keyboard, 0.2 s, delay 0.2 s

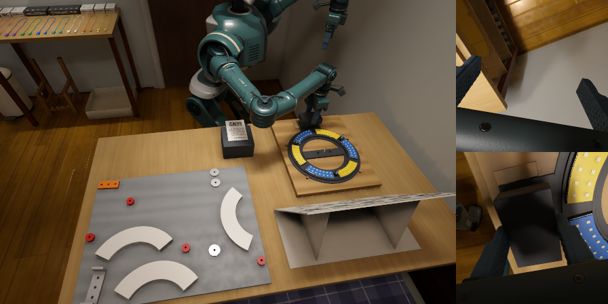R 361 722 822, 0 100 0, 15 0 -99, 52. L 442 526 1100, 0 100 0, 44 0 90, 110. Base. Camera 792, 1 76 65, 100 -1 0

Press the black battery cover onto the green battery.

R> f7 x10
